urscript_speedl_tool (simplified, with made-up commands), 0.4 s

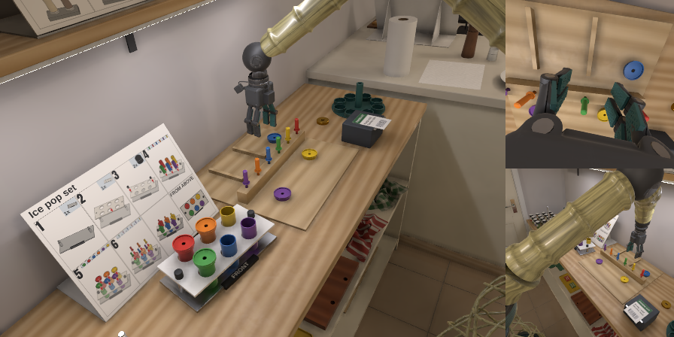R -22 623 1123, -1 100 0, 65 1 76, 69. Base. Camera 1616, -5 58 82, 100 8 0

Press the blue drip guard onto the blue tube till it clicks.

speedl(in_tool([0.080, 0.207, 0.068, 0.00, 0.00, 0.00]), a=5)
rq_move(97)
set_base([0.000, 0.000, 0.000])
